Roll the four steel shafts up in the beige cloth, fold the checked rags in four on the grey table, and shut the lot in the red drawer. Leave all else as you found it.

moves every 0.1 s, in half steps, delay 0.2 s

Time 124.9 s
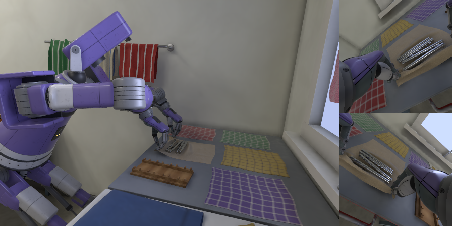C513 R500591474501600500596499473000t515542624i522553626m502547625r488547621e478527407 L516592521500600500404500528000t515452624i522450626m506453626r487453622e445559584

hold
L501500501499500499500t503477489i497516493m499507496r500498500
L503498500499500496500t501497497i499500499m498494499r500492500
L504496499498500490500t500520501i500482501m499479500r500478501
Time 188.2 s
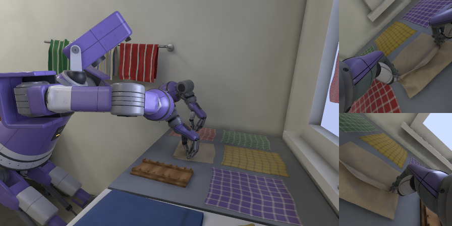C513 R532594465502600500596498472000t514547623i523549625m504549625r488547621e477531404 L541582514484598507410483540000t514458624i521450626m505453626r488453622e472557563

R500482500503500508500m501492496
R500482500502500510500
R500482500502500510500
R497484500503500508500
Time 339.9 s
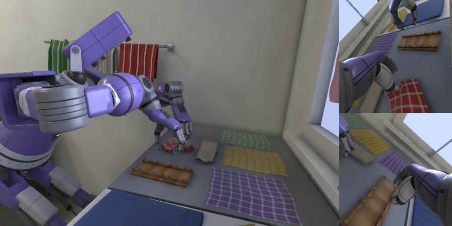C513 R508573425500600500598500481040t515519624i521574625m504574625r488574622e451530361 L520580478497600506452493587040t515481625i521426626m504426626r487425622e477558556

L503498511t500510500i500489500m500489500r500490500
L506498520499494499500t500515500i500485500m500485500r500486500
L509498531499492499500t500517500i500483500m500483500r500483500
L513496541497488497500t500518500i500483500m500483500r500486499
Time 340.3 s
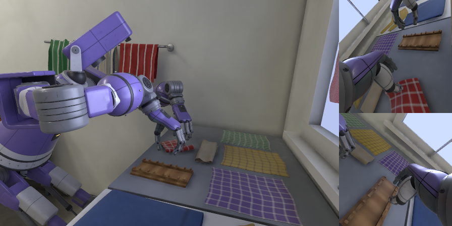C513 R508573425500600500598500481040t515519624i521574625m504574625r488574622e451530361 L520579480497600506450494586059t515490625i521415626m504416626r487415622e476558557

L516494549496486499500t500515499m500485500r500488500
L519494558496482499500i500494499m500491499r500492500
L521494568497480497500i500497499r500494500
L524494573496478496500
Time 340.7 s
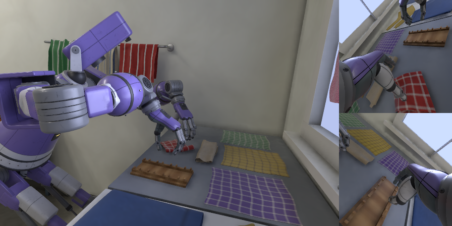C513 R508573425500600500598500481040t515519624i521574625m504574625r488574622e451530361 L524579489498600503442497581096t515509624i521398626m504396626r487398622e472558564

L524498573497478497500
L525502575499478499500
L527506576499478499500
L527512576499478499500e468488530
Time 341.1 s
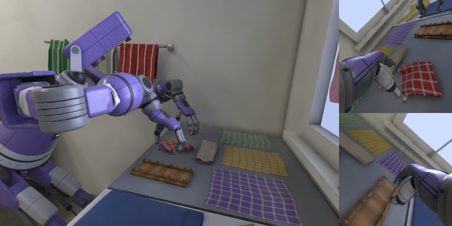C513 R508573425500600500598500481040t515519624i521574625m504574625r488574622e451530361 L529578504500600500430500571096t515510624i521398625m504395625r487396622e465556572

L527514573500480500500
L525514572500480500500
L525514569500480500500
L524512562501482499500
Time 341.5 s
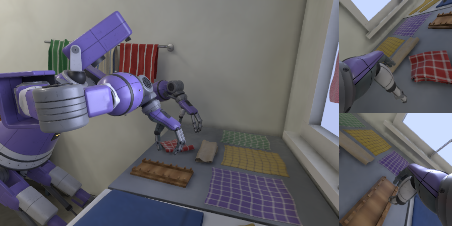C513 R508573425500600500598500481040t515519624i521574625m504574625r488574622e451529361 L534580519500600499420500560096t515510624i521398625m504395625r487396622e459555577

L519510552501484499500
L516510544500488500500
L512506534500490500500
L507504524
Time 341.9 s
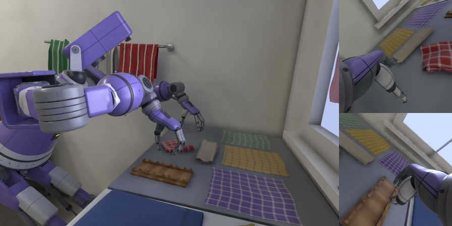C513 R508573425500600500598500481040t515519624i521574625m504574625r488574622e451529361 L539583531500600499414500550096t515510624i521398625m504395625r487396622e456554579

L505504515501496499500
L503502508500498500500
hold
hold
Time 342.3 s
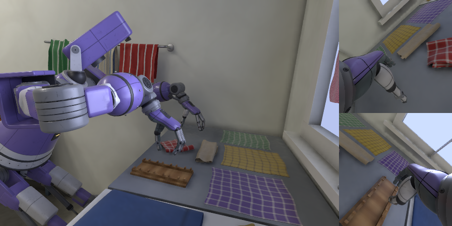C513 R508573425500600500598500481040t515519624i521574625m504574625r488574622e451529361 L540583535500600500412501547096t515510624i521398625m504395625r487396622e455554580

hold
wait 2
B507502497
B520505492
B536508487
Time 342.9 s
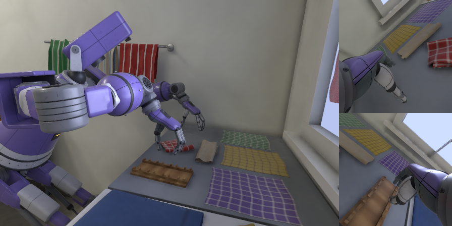C513 R508573425500600500598500481040t515519624i521574625m504574625r488574622e452529361 L540583534500600500412501548096t515510624i521398625m504395625r487396622e456554580

B549510483
B557512480
B561512479
B560512479
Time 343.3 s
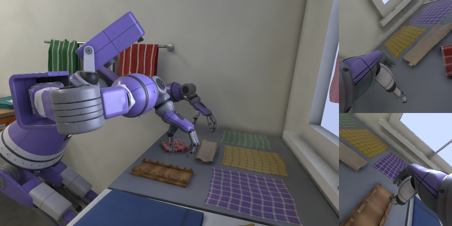C513 R525573421500600500597500476040t515519624i521574625m504574625r488574622e465529359 L562583528500600500414501552096t515510624i521398625m504395625r487396622e479554578

B555511481
B545510484
B532507489
B516504494
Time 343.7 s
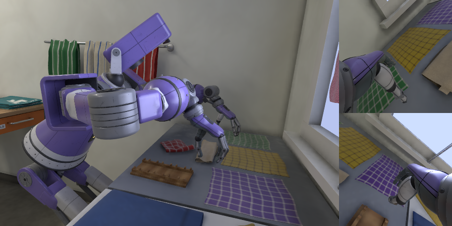C513 R546574414500600500596500471040t515519624i521574625m504574625r488574622e482529357 L588584520500600500417500556096t515510624i521398625m504395625r487396622e508554574

hold
hold
hold
hold
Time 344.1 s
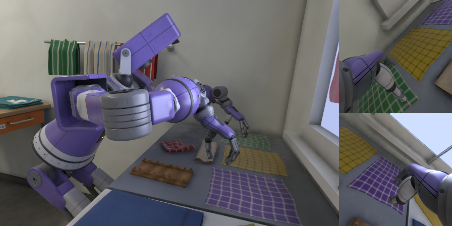C513 R549573413500600500595500470040t515519624i521574625m504574625r488574622e485529356 L592583519500600500418500557096t515510624i521398625m504395625r487396622e514554573

hold
hold
Rr500501500 Lt500498500m500501500r500501500
R501500499t500497500i500503500m500503500r500503500 L500500494t500492501i500504500m500507500r500506500
R504502496 L498500487500498500500t500487501i500510500m500512500r500512500
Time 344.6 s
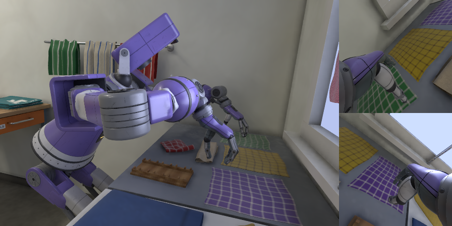C513 R549573413500600500595500470040t515519624i521574625m504574625r488575622e485529356 L592583519500600500418500557096t515510624i521398625m504396625r487396622e513554573

R506504491i500502500 L498500476t500487500m500513500r500512500
R507504487 L498498468500496500500t500489499i500505498m500512500r500512500
R510504484 L498498456500494500500t500490500i500506499m500512500r500512500
R512506481 L496498446500494500500t500493500i500511500m500512500r500512500
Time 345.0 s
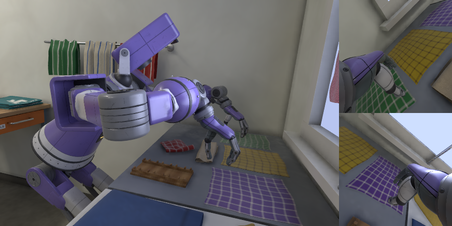C513 R550574412500600500595500470045t515517624i521577625m504577625r488577622e484530356 L592583514500600500417500556070t515494624i521408626m504410625r487410622e515555571

R515508479 L495498436500494500500t500494500i500513500m500505500r500505500
R518508476 L493498427500492500500t500496500i500505500m500505500r500505500
R519508471500498500500 L493498418500492500500t500497500i500505500
R521510470 L494498417500492500500t500501500i500501500m499500500
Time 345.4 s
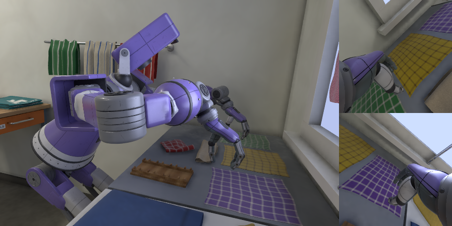C513 R553575407500600500595500470045t515517624i521577625m504577625r488577622e483531355 L591583502500600500414500552051t515486624i521421625m504420625r487420622e520557565

R519510471 L494498417500490500500t500493500i500506500m500501500
R519510471 L494498417500490500500t500499500i500501500m500501500
R519508471 L493498415501492499500t500495500i500503500m500502500e536502443
R519508471 L493498418501492499500t500501500i500499500
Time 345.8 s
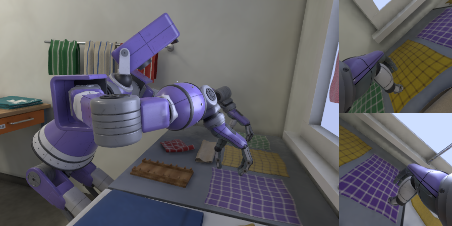C513 R557577401499600500596501471045t515517624i521577625m504577625r488577622e481533353 L590582485500600499411500546044t515482624i521425625m504423625r487423622e528560554

R518508473 L493498421500492500500
R519510474 L494500425500492500500
R517512477 L495502431500492500500
R517512477499498499500 L495502431499492499500
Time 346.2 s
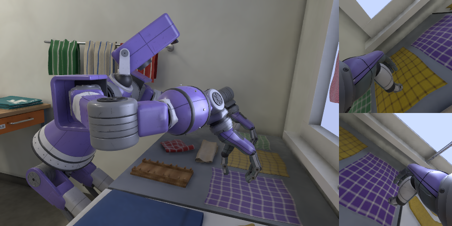C513 R561579396499600500596500471045t515517624i521577625m504577625r488577622e480534353 L588582468500600500409500540044t515483624i521424625m504424625r487423622e534560541

R517514480 L493508435499494499500
R515516481 L492512436500494500500
R515516484 L493514441500494500500
R515516484 L493512441500496500500
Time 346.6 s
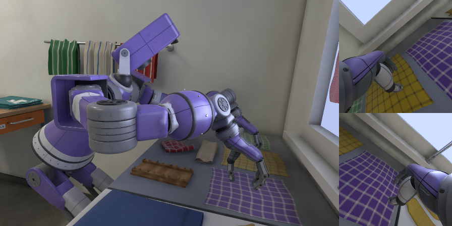C513 R564582391500600499596500472045t515517624i521577625m504577625r488577622e480535353 L587584455500600500407500536044t515483624i521424625m504424625r487423622e537561530

R514516486 L493512446500496500500
R511516486 L495512451500496500500e505496457
R513514487 L495510453499496499500
R511514488 L495510456499496499500
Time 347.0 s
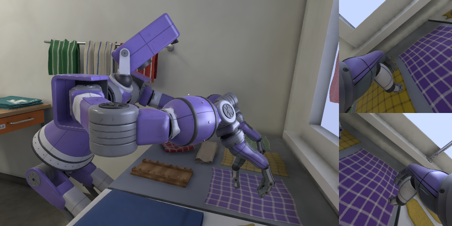C513 R567585388500600499596500472045t515517624i521577625m504577625r488577622e480537353 L585586443499600500406500533044t515483624i521424625m504424625r487423622e538562519

R511514488 L494512458500496500500
R510512490 L495510462500496500500
R508512491 L497508463
R506512491 L497510469500498500500
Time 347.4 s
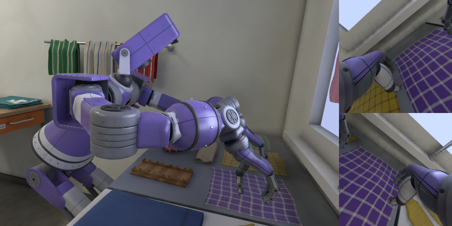C513 R569588386500600499596500472045t515517624i521577625m504577625r488577622e481538353 L584588435500600500405500530044t515483624i521424625m504424625r487423622e538562511

R506514494 L498514473501498499500
R506516494 L498516482
R504520496 L497518486500498500500
R503520497 L498518493
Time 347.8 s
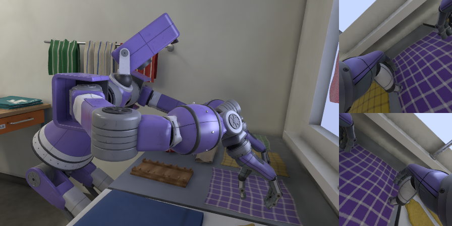C513 R570591385500600499596500472045t515517624i521577625m504577625r488577622e481539353 L584591429500600500404500529044t515483624i521424625m504424625r487423622e538562506

R501518499 L500518497
R501516499 L500516500
R500514500 L500514500
R500510500 L500510500
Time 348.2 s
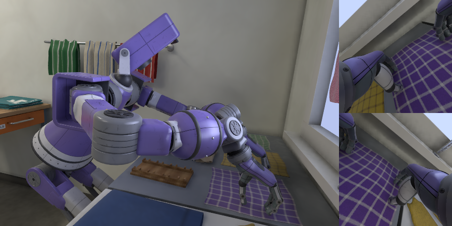C513 R571595384500600499596500472045t515517624i521577625m504577625r488577622e481541353 L584595428500600500404500528044t515483624i521424625m504424625r487423622e537564505

R500508500 L500508500
Li500499500m500499500
hold
hold
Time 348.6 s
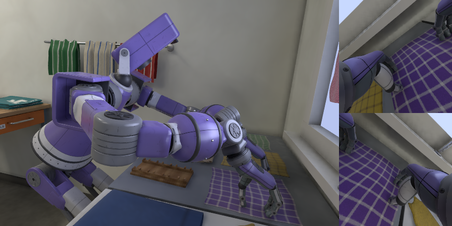C513 R571596384500600499596500472045t515517624i521577625m504577625r488577622e481541354 L584595428500600500404500528045t515483624i521424625m504423625r487423622e537565505

Rt500506500i500495500m500496500r500494500 Lt500495500i500505500m500504500r500505500
hold
Ri500495500m500496500r500494500 Lm500504500r500505500
Rt501505500i500495500m500496500r500494500 Lt500496500i500505500m500504500r500505500
Ri500495500m500496501r500494500 Lt500496500i500505500m500504500r500505500
Rt501505500i500495500m500496501r500494500 Lt500496500i500505500m500504500r500505500
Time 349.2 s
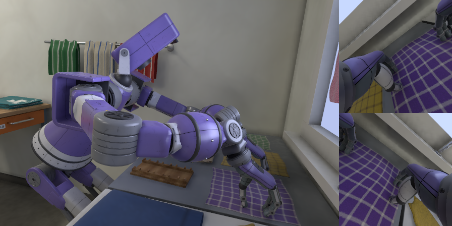C513 R571596384500600499596500472036t514521624i521572625m504573625r488571622e481541354 L584595428500600500404500528037t515480624i521428625m504428625r487428622e537565505

Rt500505500i500494500m500495500r500494500 Lt500495500i500505500m500504500r500505500
Rt500505500i500494500m500494500r500494500 Lt500495500i500505500m500504500r500505500
Rt500505500i500494500m500495500r500494500 Lt500495500i500505500m500504500r500505500
Rt500505500i500494500m500495500r500494500 Lt500495500i500505500m500504500r500505500
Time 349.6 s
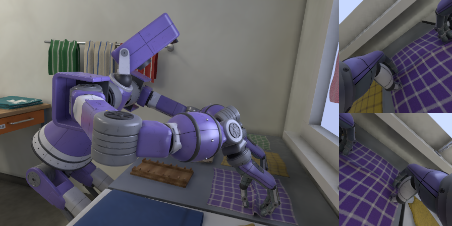C513 R571595384500600499596500472026t515525625i521565626m504567625r488563622e481541354 L584595428500600500404500528028t515476625i521434625m504433625r487435622e537565505

Rt500506500i500494500m500495500r500494500 Lt500494500i500505500m500504500r500505500
Rt500506500i500494500m500495500r500494500 Lt500494500i500505500m500504500r500505500
Rt500506500i500494500m500495500r500494499 Lt500494500i500506500m500504500r500505500
R500508500501500501500t500506500i500493500m500495500r500494499 Lt500494500i500506500m500504501r500505500
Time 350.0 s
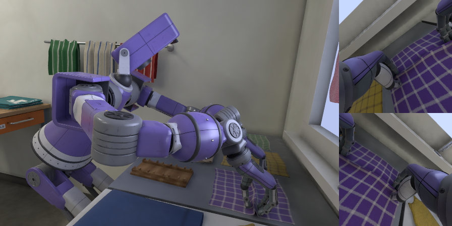C513 R571595384500600499596500472013t515531625i521558626m504560625r488555622e481541354 L584595428500600500404500528017t515471625i521440626m504438625r487441622e537565505

Rt500506500i500493499m500495500r500494500 Lt500494500i500506500m500504501r500505500
Rt500506500i500493498m500495500 Lt500494500i500506500m500505500r500506500
R500508497t501507500m500495500 Lt500494500i500506499m500506500r500506500
R500508497t501502499m500494500 Lt500493499i500506498m500506499r500505500
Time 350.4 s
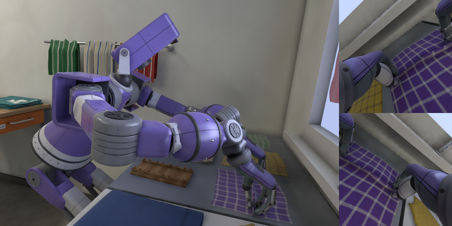C513 R571595384500600500596500472001t514536625i521551626m504554626r487548622e481541354 L584595428500600500404500528005t515465625i521447626m504443626r487447622e537565505

Rt501504498i500499499m500496499 Lt500493499m500506499
Rt502516494i499492497m501496497 Lt500496499i500503499m500506499
Rt503528490i498487495m501494496 Lt501494498i500502499m500502499
Rt504535485i498482492m501492495 Lt502483495i499508497m501504498
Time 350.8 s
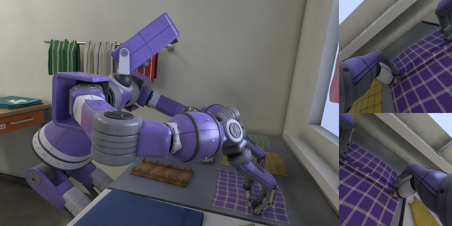C513 R571595384500600500596500472000t515536625i522551625m504550626r488547622e481541354 L584595428500600500404500528000t515464626i521449626m504448626r487453622e537565505

Ri498482492 Lt503473489i498514494m501507496
Lt504466485i498519492m501509495
hold
L501508501
